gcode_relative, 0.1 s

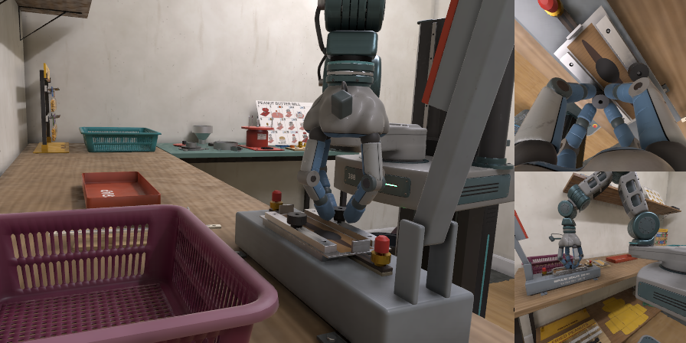R 468 254 101, 0 0 -100, -6 -100 0, 24, tips 0 -22 158, 22 0 157, 0 22 158, -22 0 157. Camera 871 664 230, -54 -83 -15, -84 54 3

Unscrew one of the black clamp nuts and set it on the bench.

G91 G1 X0.0 Y0.0 Z0.0 A0.0 B-0.1 C6.9 S7.0
M100 (index) 1.2 0.0 0.1
M100 (ring) 1.4 0.0 0.5
